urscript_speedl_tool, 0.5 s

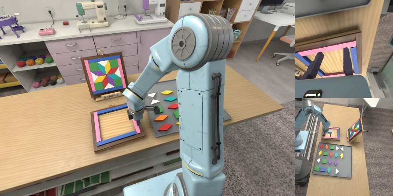R -46 572 402, 1 100 -1, 33 -1 -94, 54. Base. Head -17 45. Camera 1507, 0 71 71, 100 0 0

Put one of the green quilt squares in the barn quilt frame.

speedl(in_tool([0.210, -0.091, 0.026, 0.01, 0.00, 0.03]), a=5)
rq_move(63)
set_base([0.000, 0.000, 0.000])
set_head([0.00, 0.00])
